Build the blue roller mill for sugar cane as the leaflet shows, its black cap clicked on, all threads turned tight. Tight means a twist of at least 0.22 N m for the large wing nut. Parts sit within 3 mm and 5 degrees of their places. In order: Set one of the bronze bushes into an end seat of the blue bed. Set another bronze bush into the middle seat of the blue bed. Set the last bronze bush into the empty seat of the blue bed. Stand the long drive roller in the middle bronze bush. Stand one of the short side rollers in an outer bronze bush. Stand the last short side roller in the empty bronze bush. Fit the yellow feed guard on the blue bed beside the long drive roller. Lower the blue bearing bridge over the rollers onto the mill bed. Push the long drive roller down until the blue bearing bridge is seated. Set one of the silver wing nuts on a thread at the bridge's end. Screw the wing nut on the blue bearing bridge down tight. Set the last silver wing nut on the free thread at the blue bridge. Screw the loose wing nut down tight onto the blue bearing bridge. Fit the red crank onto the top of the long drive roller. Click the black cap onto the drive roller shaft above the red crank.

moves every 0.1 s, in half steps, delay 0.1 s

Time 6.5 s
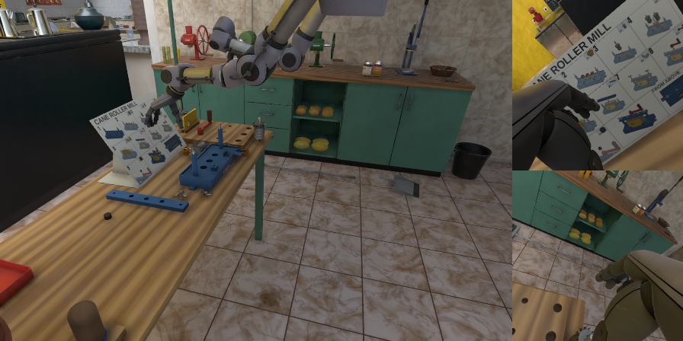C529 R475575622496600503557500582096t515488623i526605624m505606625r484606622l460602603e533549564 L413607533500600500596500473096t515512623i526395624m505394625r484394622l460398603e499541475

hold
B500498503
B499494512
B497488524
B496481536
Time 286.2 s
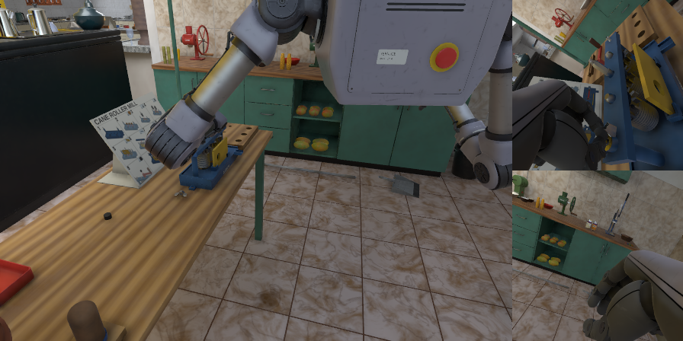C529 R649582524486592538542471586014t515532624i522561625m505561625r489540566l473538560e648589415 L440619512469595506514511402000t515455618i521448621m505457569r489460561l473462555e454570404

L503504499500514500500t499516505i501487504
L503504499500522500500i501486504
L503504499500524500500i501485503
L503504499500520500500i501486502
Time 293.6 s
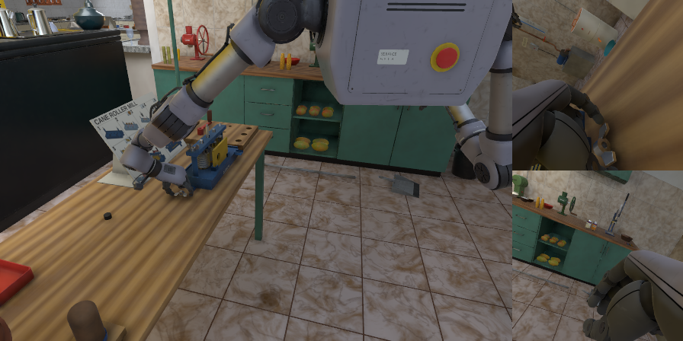C529 R649582524486592538542471586014t515532624i522561625m505561625r489540566l473538560e648589415 L430658491508591541400509500032t514487624i523422626m505456574r489460565l473463559e449566433

Lt501502500i500496500m500500501r500500501l500500501
Lt501503500
hold
Lt502503501
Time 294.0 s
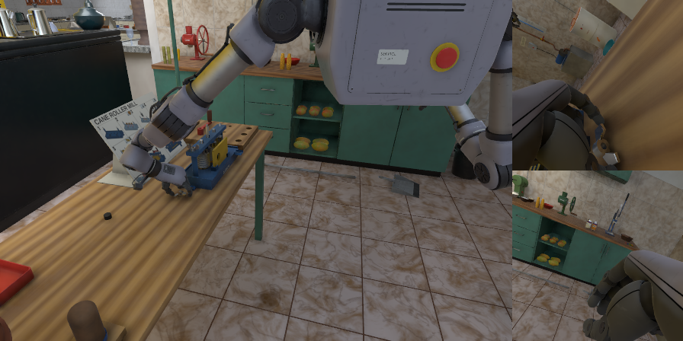C529 R649582524486592538542471586014t515532624i522561625m505561625r489540566l473538560e648589414 L430658491508591541400509500034t514487624i524420626m505456574r489460566l473463560e449566433

Lt502503501
Lt502504501
L503502499502500501500t503504501
L506500499501500506500
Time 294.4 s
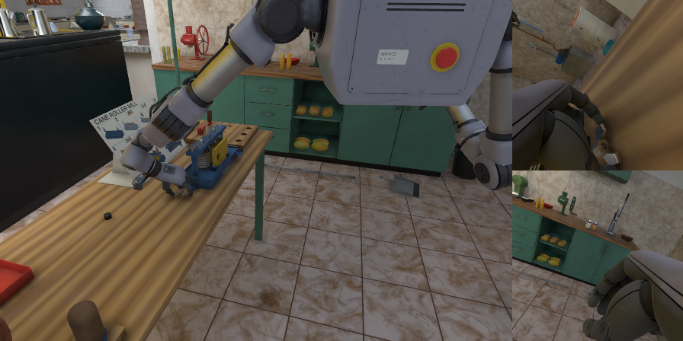C529 R649582524486592538542471586014t515532624i522561625m505561625r489540566l473538560e648589414 L430658491507591541400508500034t514487624i524419626m505456574r489460566l473463560e449566432

L507500497t502505500
L504500498
hold
Lt501501500
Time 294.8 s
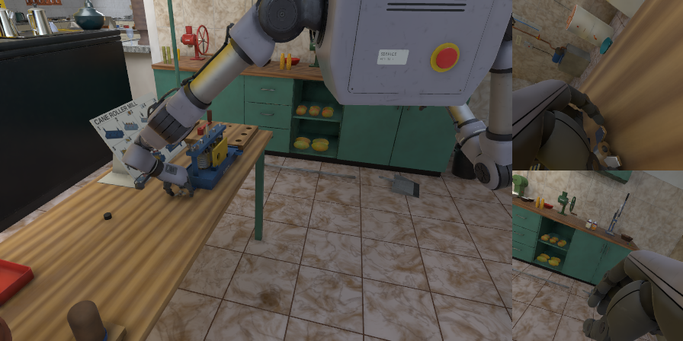C529 R649582524486592538542471586014t515532624i522561625m505561625r489540566l473538560e648589415 L431658491505591542400506500038t516491625i524419626m505456574r489460566l473463560e448566428

Lt501502500
Lt500497500i500504500
Lt499496500i499505500
L500500500
Lt499496500i499505500
Lt500497500i500505500
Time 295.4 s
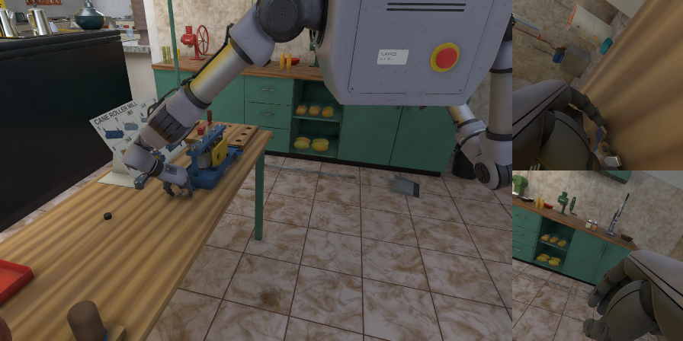C529 R649582524486592538542471586014t515532624i522561625m505561625r489540566l473538560e648589415 L431658491505591542400506500033t515488625i523424626m505456574r489460566l473463560e448566429

Lt500497500i499505500
Lt500496500i499505500
Lt500495500i499506500
Lt500495500i499506500
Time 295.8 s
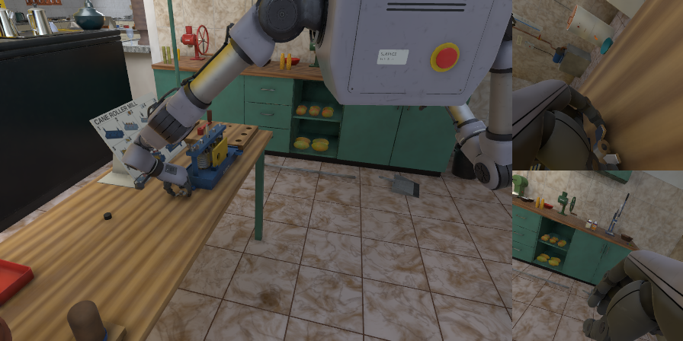C529 R649582524486592538542471586014t515532624i522561625m505561625r489540566l473538560e648589415 L431658491505591542400506500026t515485625i523430626m505456574r489460566l473463560e448566429

Lt500500499i499506500
Lt500501500i499506500
Li499506500
Li499507499
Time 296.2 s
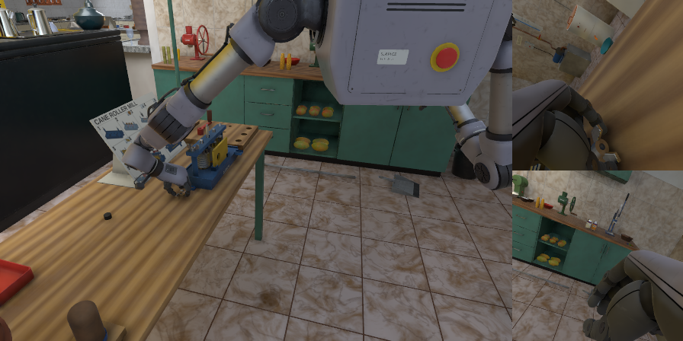C529 R649582524486592538542471586014t515532624i522561625m505561625r489540566l473538560e648589415 L431658491505591542400506500022t515484624i522437626m505456574r489460566l473463560e448566429

Li499507499
Lt501493499i500505498r500500499l500500499
Lt501486498i499509497m500500497r500500497l500500498
Lt502480496i499514494l500500497
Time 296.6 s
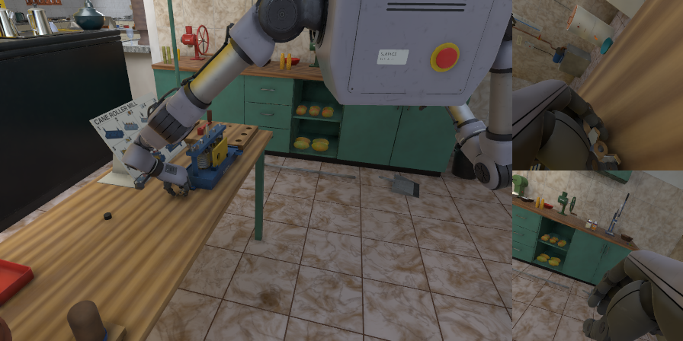C529 R649582524486592538542471586014t515532624i522561625m505561625r489540566l473538560e648589415 L431658491505591542400506500016t515482624i521444625m505456574r489460566l473463560e448566429

Lt501489498i500508497m500500497r500500497
Lt500493499i499505498m500500497r500500497l500500497
Lt499501501i500498502m500500497r500500497
Lm500500497r500500497l500500498
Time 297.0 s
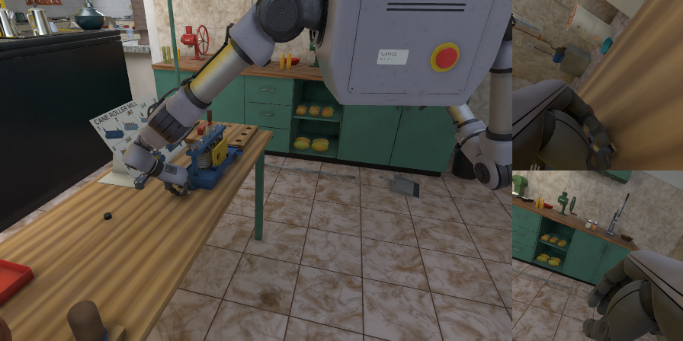C529 R649582524486592538542471586014t515532624i522561625m505561625r489540566l473538560e648589415 L431658491505591542400506500000t516468622i520454621m505456570r489460562l473463556e448566429

Lt500501501i500499502m500500497r500500497l500499498
Lt500499500i500502500m500500497r500499498
Lt501497500i500504500m500500497r500499498l500499498
Lt500497500m500499498r500499499
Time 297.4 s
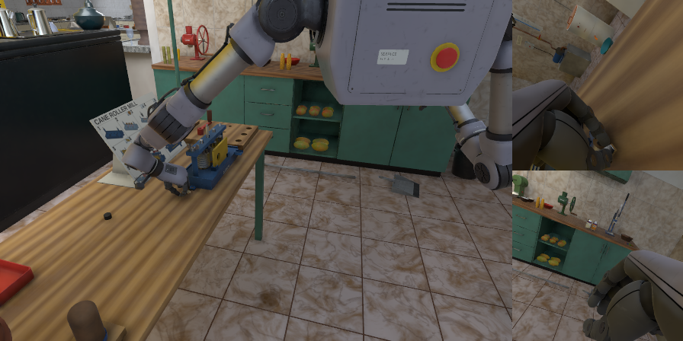C529 R649582524486592538542471586014t515532624i522561625m505561625r489540566l473538560e648589415 L431658491505591542400506500000t515469623i520453623m505456566r488459559l473462554e448566429

Lt500498500i500500501m500499500
L500498500t500501500i501492501m500500504r500501504l500500503
L500496500t500504501i502481503m500500506r500502506l500501505
L500494500t500505501i502482501m500500506r500502507
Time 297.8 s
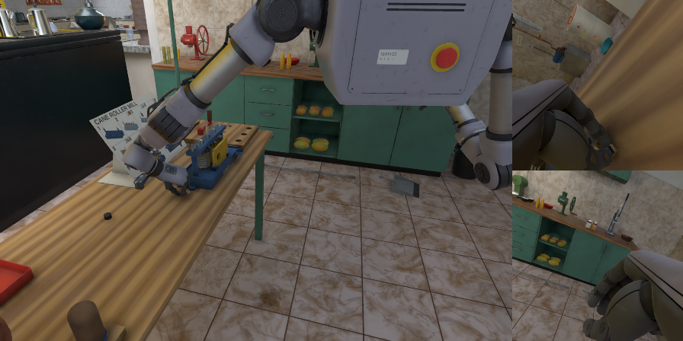C529 R649582524486592538542471586014t515532624i522561625m505561625r489540566l473538560e648589415 L431658491505591542400506500000t515468623i521450624m505456567r489459560l473462554e448565428

L499478502m500500505r500500505l500501504
L497454501501502503500m500501504
L488430500498512506500t500501500
L481412497498522511500
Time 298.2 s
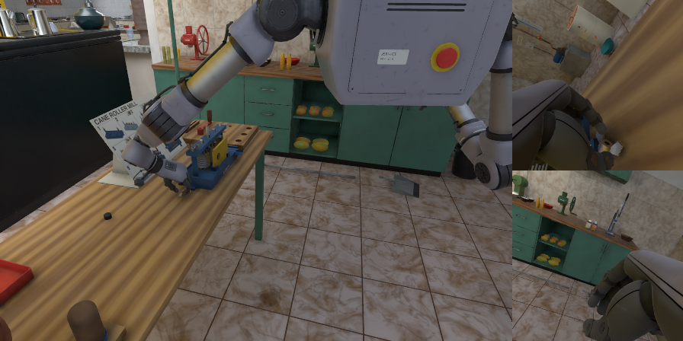C529 R649582524486592538541471586014t515532624i522561625m505561625r489540566l473538560e648589415 L430651491504591541400504501012t515472624i522434625m505456574r489460566l473463559e442560422

L481408504498530515500
L489416507498534518500
L502430511500534519500
L514442516502534520500
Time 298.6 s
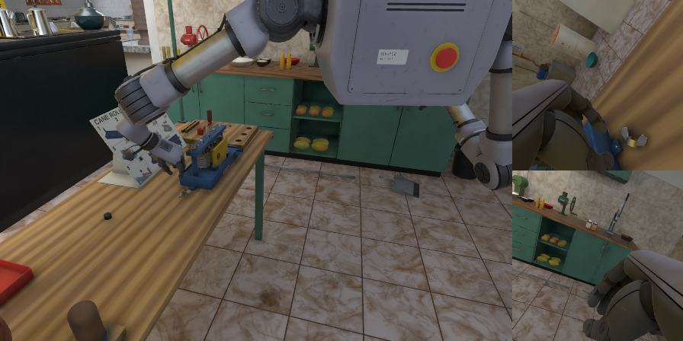C529 R649582524486592538542471586014t515532624i522561625m505561625r489540566l473538560e648589414 L427634491503592539403493522012t515473624i522434625m505457574r489460566l473463559e434546419

L519446519503536518500
L522448521503536518500
L521448523503534518500
L522450526505534518500
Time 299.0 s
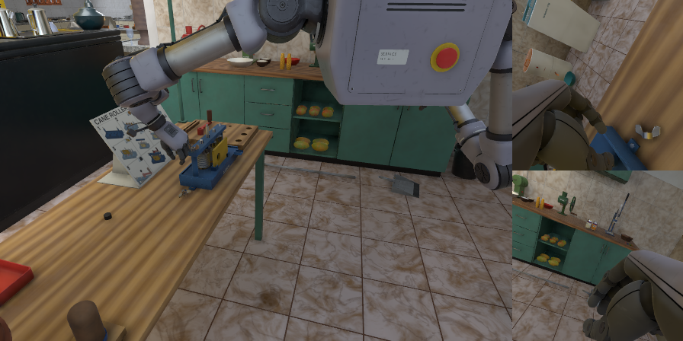C529 R649582524486592538542471586014t515532624i522561625m505561625r489540566l473538560e648589415 L431622495500591541413479546012t515473624i522434625m505457574r489460566l473463559e430538420

L521446530507534519500
L520442532508534517500
L520440536508534517500
L518440540509534515500
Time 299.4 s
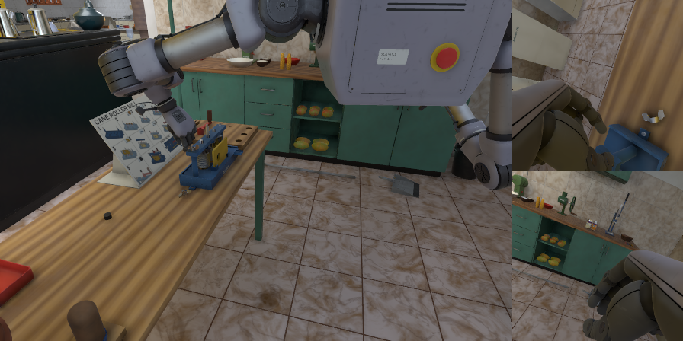C529 R649582524486592538542471586014t515532624i522561625m505561625r489540566l473538560e648589415 L435610502499589545431466564012t515473624i522434625m505457574r489460566l473463559e429535422

L518440542511534516500
L517440541511534516500
L517438541511534516500
L517440541512534515500
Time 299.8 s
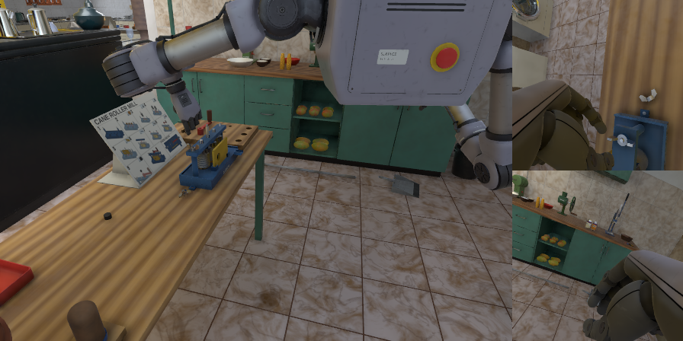C529 R649582524486592538542471586014t515532624i522561625m505561625r489540566l473538560e648589415 L439598511500585552453454575012t515473624i522434625m505457574r489460566l473463559e431539427

L515450536510528514500
L512462526508520510500
L508476517506512506500
hold
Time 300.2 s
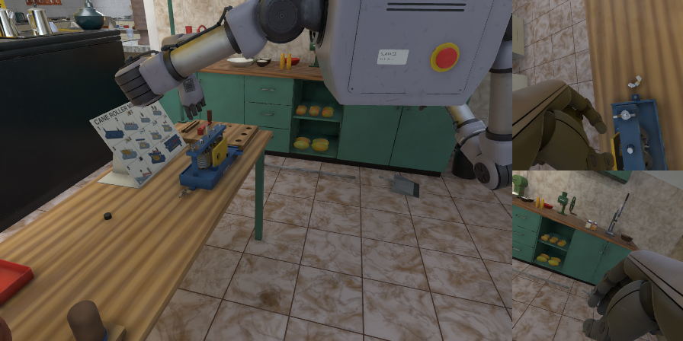C529 R649582524486592538542471586014t515532624i522561625m505561625r489540566l473538560e648589415 L442587518503582558472445579012t515473624i522434625m505457574r489460566l473463559e434544431

hold
hold
L500500500 B503498504
B511494515
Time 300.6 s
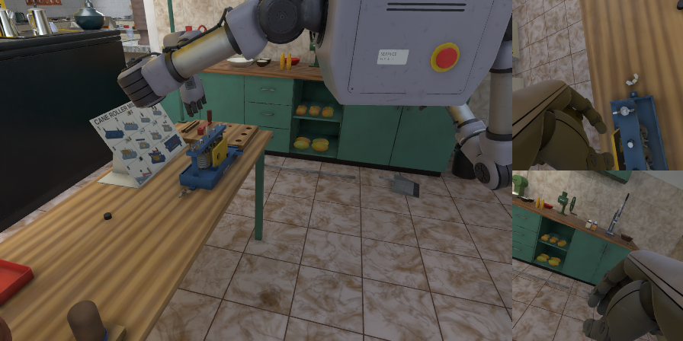C529 R649582524486592537541471586014t515532624i522561625m505561625r489540566l473538560e648589415 L442587518503582558472445579012t515473624i522434625m505457574r489460566l473463559e434544431

B522488529
B533482544
B543478557
B550475566
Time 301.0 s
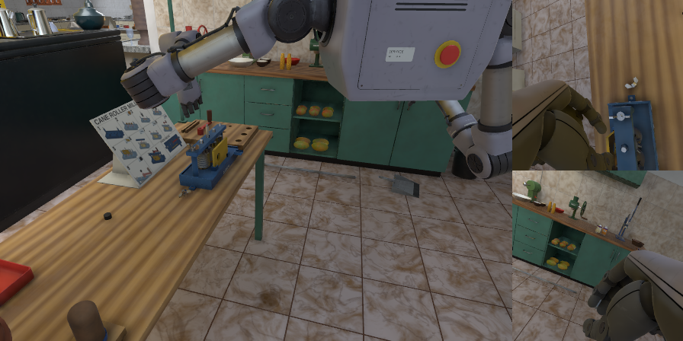C529 R640582549481592535529471591014t515532624i522561625m505561625r489540566l473538560e653589437 L436587514495582558461445574012t515473624i522434625m505457574r489460566l473463559e439544428

B555473572
B557472576
B557472575
B554474571
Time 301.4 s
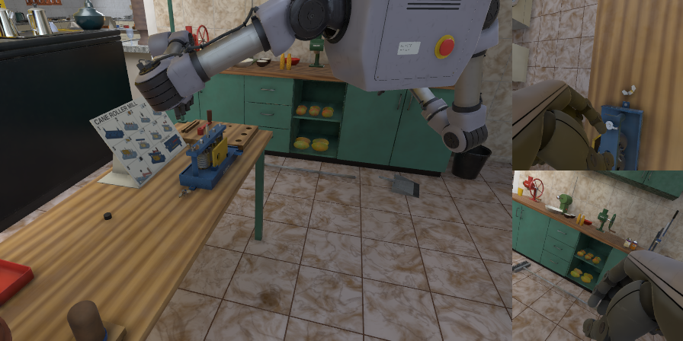C529 R622582582474592531511471595014t515532624i522561625m505561625r489540566l473538560e656589479 L428587509485581556448445565012t515473624i522434625m505457574r489460566l473463559e448544424

B549476565
B541479556
B532483544
B521489528
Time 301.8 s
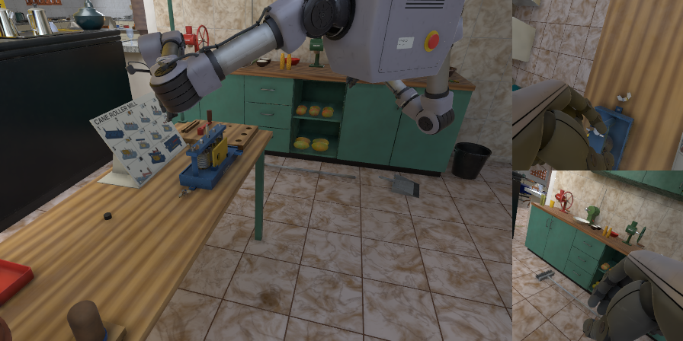C529 R599582609469592526494471596014t515532624i522561625m505561625r489540566l473538560e652589511 L421587502475581552437445555012t515473624i522434625m505457574r489460566l473463559e456544423

B510495514
hold
hold
hold
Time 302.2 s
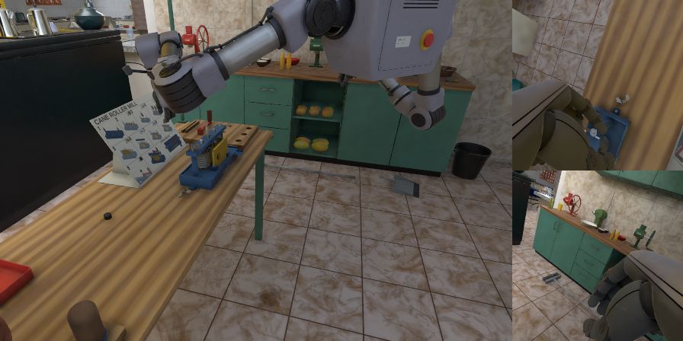C529 R597582610469592525493471596014t515532624i522561625m505561625r489540566l473538560e651589515 L421587501474582552436445555012t515473624i522434625m505457574r489460566l473463559e457544422

hold
hold
hold
L503502499498488499500
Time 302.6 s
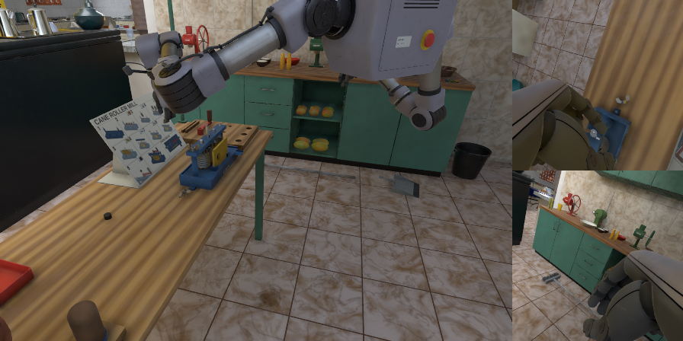C529 R597582610469592525493471595014t515532624i522561625m505561625r489540566l473538560e651589515 L421587501474582552437445555012t515473624i522434625m505457574r489460566l473463559e457544422

L507506500497476498500
L510508499495468497500
L511510498495464497500
L509510496494462498500
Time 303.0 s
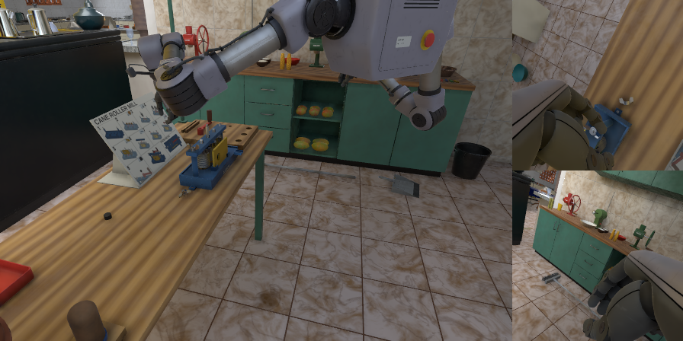C529 R598582610469592525493471595014t515532624i522561625m505561625r489540566l473538560e651589515 L422589501466584543426448542012t515473624i522434625m505457574r489460566l473463559e458546423

L511510498494462498500
L510510499495462497500
L510508499495460497500
L507508500493460496500
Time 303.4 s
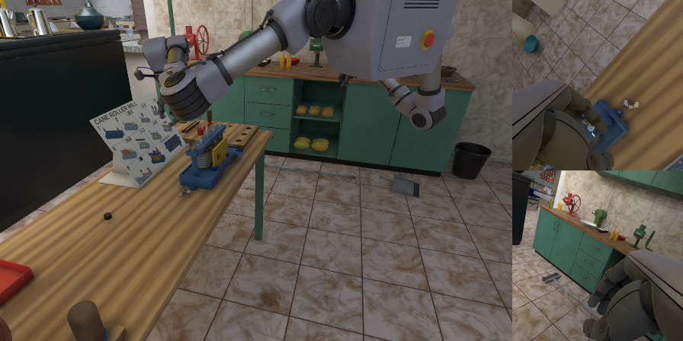C529 R597582610469592525493471595014t515532624i522561625m505561625r489540566l473538560e651589515 L424591500457586528416451521012t515473624i522434625m505457574r489460566l473463559e460550424

L509510501495462497500
L509510501495462497500
L508510498494462498500
L508510498493462496500
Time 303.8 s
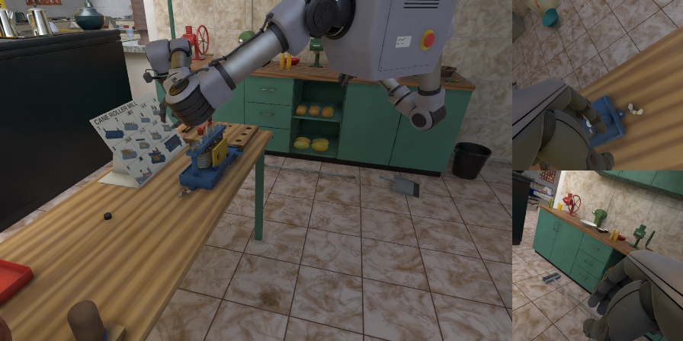C529 R597582610469592525493471595014t515532624i522561625m505561625r489540566l473538560e651589515 L426593499453588512412453499012t515473624i522434625m505457574r489460566l473463559e462554427

L508510498495462497500
L508510498495462497500
L507510500494462498500
L507510500494462498500
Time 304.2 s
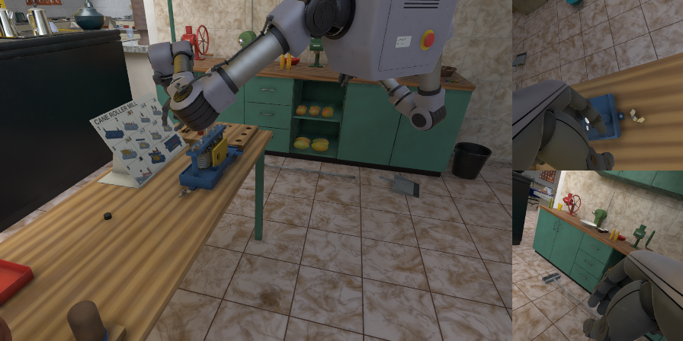C529 R597582610469592525493471595014t515532624i522561625m505561625r489540566l473538560e651589515 L427595498454589495414454477012t515473624i522434625m505457574r489460566l473463559e464558429

L507510500495462497500
L506510499493462496500
L506508499495462497500
L507510500495462497500
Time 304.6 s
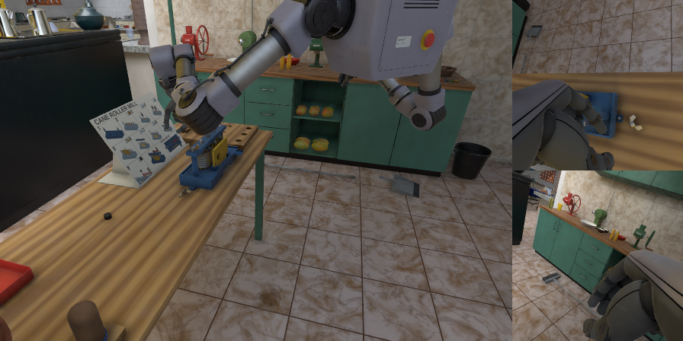C529 R597582610469592525493471595014t515532624i522561625m505561625r489540566l473538560e651589515 L429597497460589479423455456012t515473624i522434625m505457574r489460566l473463559e465561431

L507510497494462498500
L506510499494462498500
L506510499495462497500
L504510498495464497500
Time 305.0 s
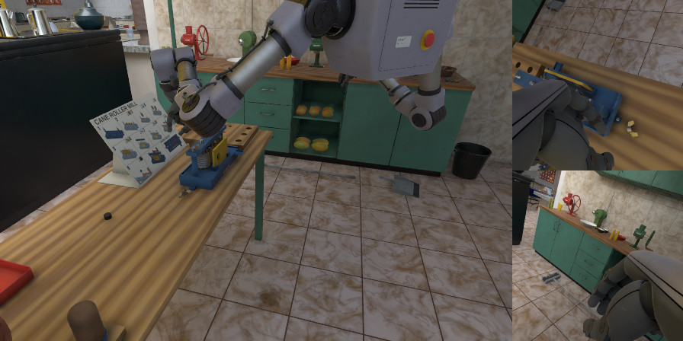C529 R598582610469592525493471595014t515532624i522561625m505561625r489540566l473538560e651589515 L431599496469588465437453438012t515473624i522434625m505457574r489460566l473463559e467563433

L504510498495462497500
L506510499495462497500
L506510499495462497500
L505510496493462496500
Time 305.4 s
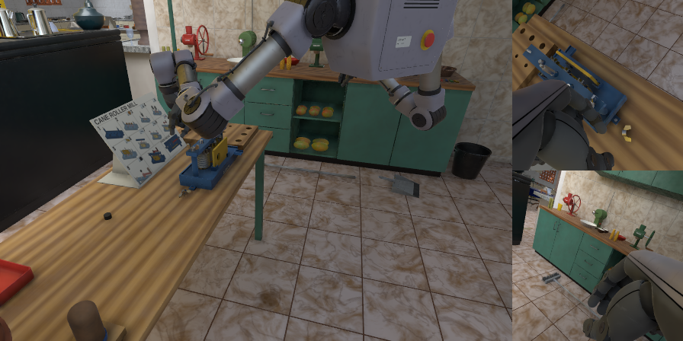C529 R597582610469592525493471595014t515532624i522561625m505561625r489540566l473538560e651589515 L432601496482587455455452425012t515473624i522434625m505457574r489460566l473463559e468564434

L505510496492462497500
L505510496494462498500
L504512498497462498500
L503512495498462496500
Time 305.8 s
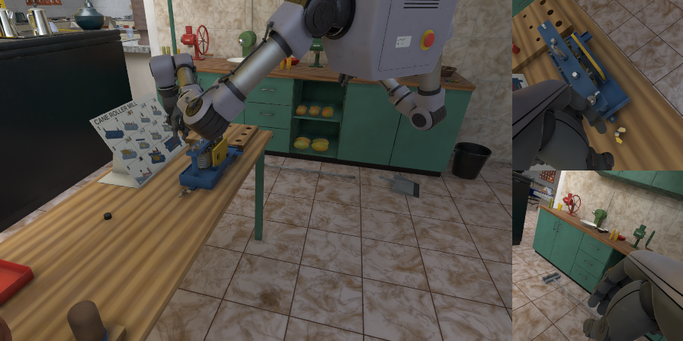C529 R598582610469592525493471595014t515532624i522561625m505561625r489540566l473538560e651589515 L434603495498585448476449417012t515473624i522434625m505457574r489460566l473463559e469565433

L502512497498462496500
L502512497499462497500
L503514495502462497500
L503514495502462497500
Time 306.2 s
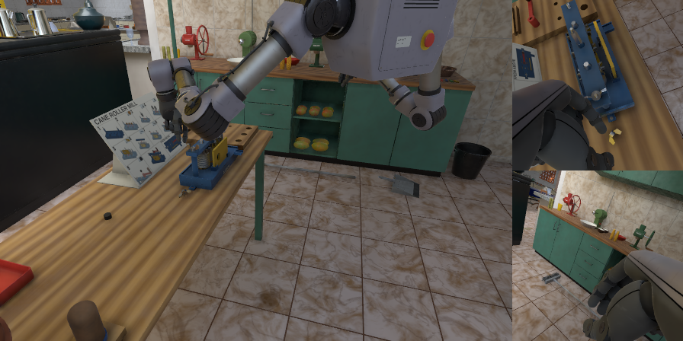C529 R597582610469592525493471595014t515532624i522561625m505561625r489540566l473538560e651589515 L435606494516585450501449414012t515473624i522434625m505457574r489460566l473463559e468563430

L502514494502464497500
L501510498502476497500
hold
hold
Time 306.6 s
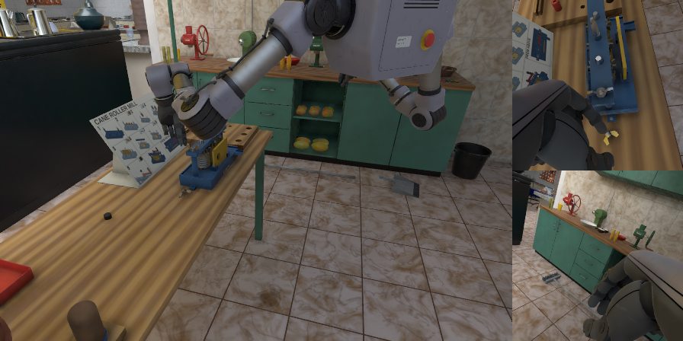C529 R597582610469592525493471595014t515532624i522561625m505561625r489540566l473538560e651589515 L435608493524585453513450415012t515473624i522434625m505457574r489460566l473463559e467561426

hold
L502506497503486499500
L503512495504470498500
L503516492505462496500
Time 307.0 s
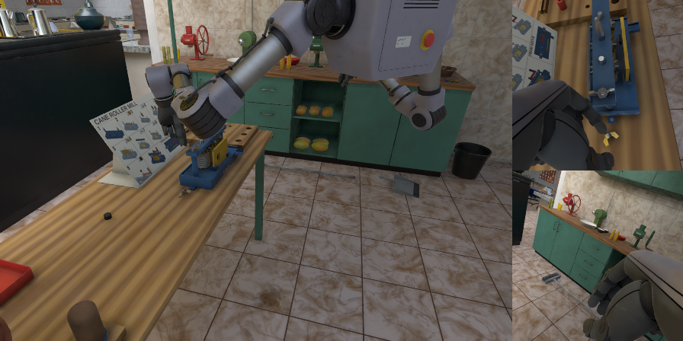C529 R597582610469592525493471595014t515532624i522561625m505561625r489540566l473538560e651589515 L436609493529586457521451416012t515473624i522434625m505457574r489460566l473463559e467559423

L502516494507462497500
L502516494507460497500
L503514495505462496500
L503514495505462496500
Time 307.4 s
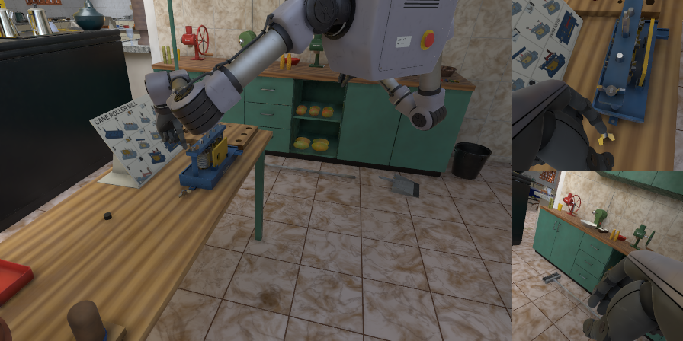C529 R597582610469592525493471595014t515532624i522561625m505561625r489540566l473538560e651589515 L437612492542586471543453423012t515473624i522434625m505457574r489460566l473463559e466553415

L503516495507462497500
L504516493507462497500
L505516492505462496500
L504516493505462496500
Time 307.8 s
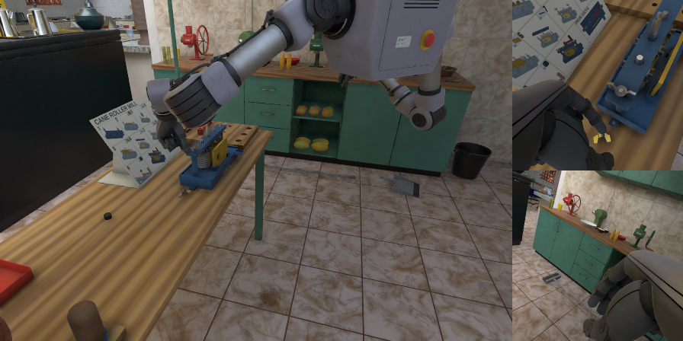C529 R597582610469592525493471595014t515532624i522561625m505561625r489540566l473538560e651589515 L438616492550586486561454435012t515473624i522434625m505457574r489460566l473463559e466547409

L504516493505460496500
L504516493504462498500
L504516493506462499500
L505516492507462497500
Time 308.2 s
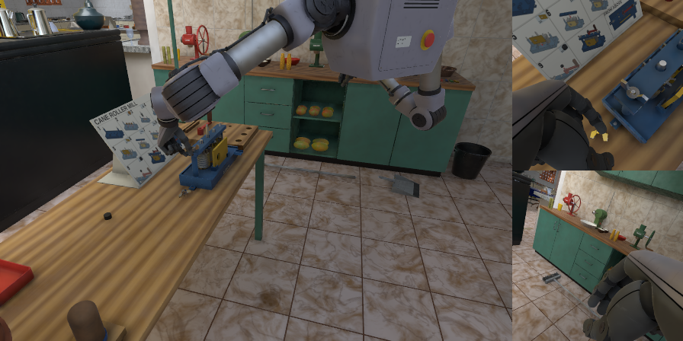C529 R597582610469592525493471595014t515532624i522561625m505561625r489540566l473538560e651589515 L439619491552585504576455453012t515473624i522434625m505457574r489460566l473463559e466543405

L505516492505462496500
L506516494505462496500
L508516495505460496500
L507518493505460496500
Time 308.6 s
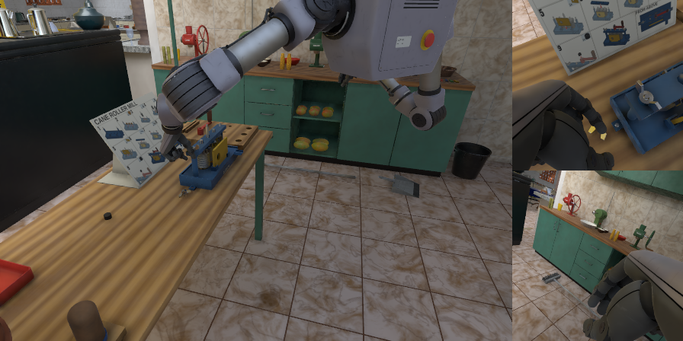C529 R597582610469592525493471595014t515532624i522561625m505561625r489540566l473538560e651589515 L440622490551583522585454474012t515473624i522434625m505457574r489460566l473463559e468542401

L507518493507462497500
L507518493506462499500
L509518494504462498500
L509520494506460499500
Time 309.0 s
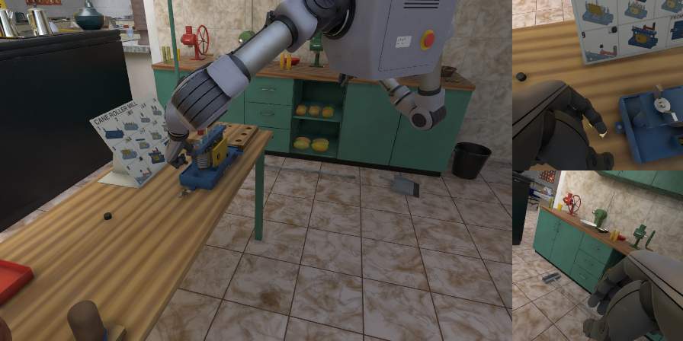C529 R597582610469592525493471595014t515532624i522561625m505561625r489540566l473538560e651589515 L441626489544581538588454497012t515473624i522434625m505457574r489460566l473463559e474547398

L509522494506460499500
L510524495504462500500
L510526495504462500500
L512528496505462503500
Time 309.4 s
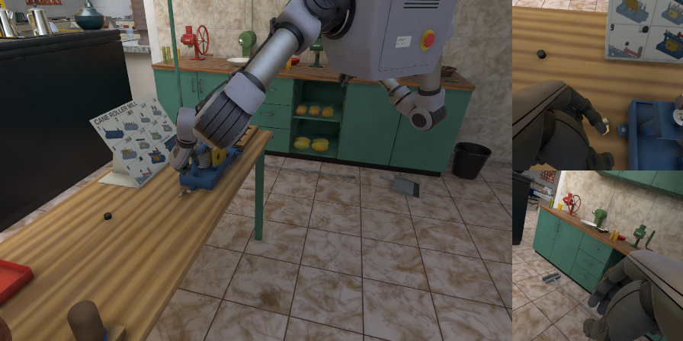C529 R597582610469592525493471595014t515532624i522561625m505561625r489540566l473538560e651589515 L443631489531580552586453520012t515473624i522434625m505457574r489460566l473463559e485558397

L511530493503462502500
L513530494503462502500
L512530496504460505500
L514532497504460505500
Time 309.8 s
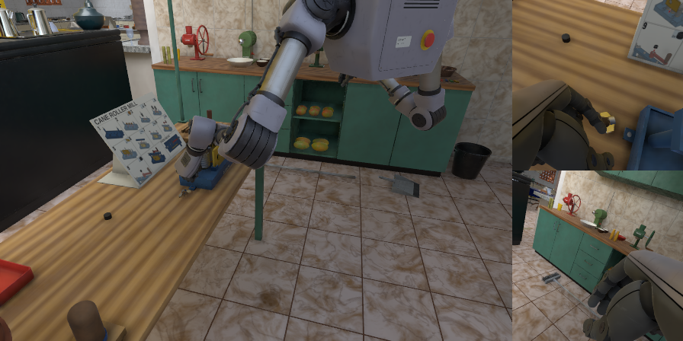C529 R597582610469592525493471595014t515532624i522561625m505561625r489540566l473538560e651589515 L445637488514579560579454542012t515473624i522434625m505457574r489460566l473463559e500570400

L514532497504462505500
L511530498502464504500
L510528495502464504500
L509524496503470502500
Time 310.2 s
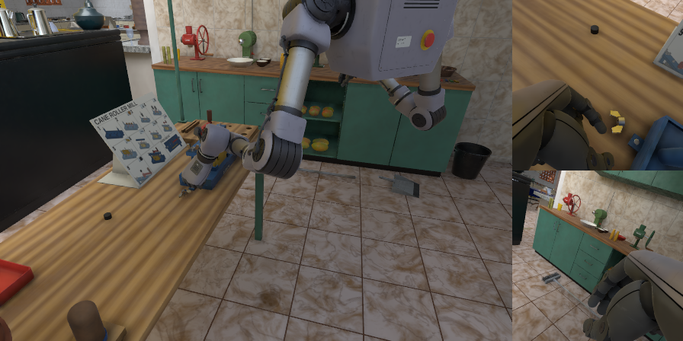C529 R597582610469592526493471595014t515532624i522561625m505561625r489540566l473538560e651589515 L447643487495577563566455560012t515473624i522434625m505457574r489460566l473463559e514579407

L508518498503480502500
L503510499502490501500
L500502500500496500500
hold
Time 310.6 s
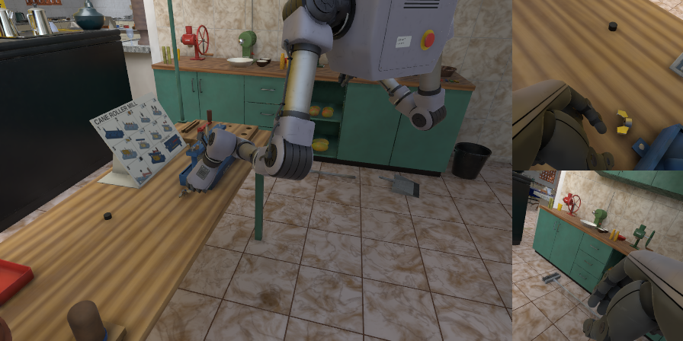C529 R597582610469592525493471595014t515532624i522561625m505561625r489540566l473538560e651589515 L447646487488576563560455566012t515473624i522434625m505457574r489460566l473463559e518581409

hold
L487512509500494500500
L473524516500486500500
L464530522500482500500
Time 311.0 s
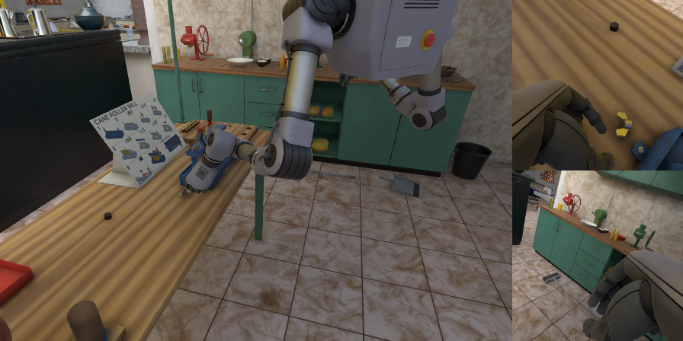C529 R598582610469592525493471595014t515532624i522561625m505561625r489540566l473538560e651589515 L445648488485576563557455569012t515473624i522434625m505457574r489460566l473463559e517583413

L466530521500484500500
L474530514499488502500
L483530508499492502500
L492528505
